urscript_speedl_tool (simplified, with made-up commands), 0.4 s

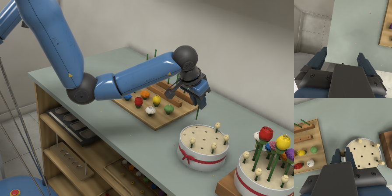R 231 572 939, 39 87 31, 63 0 -77, 17. L -376 545 1374, 27 91 31, 69 4 -73, 94. Base. Camera 739, 4 52 86, 100 -8 0

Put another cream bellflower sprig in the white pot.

right: speedl(in_tool([-0.019, 0.029, 0.018, 0.00, 0.00, 0.00]), a=5)
right: rq_move(254)
left: speedl(in_tool([0.000, 0.000, 0.000, 0.00, 0.00, 0.00]), a=5)
left: rq_move(0)
set_base([0.000, 0.000, 0.000])
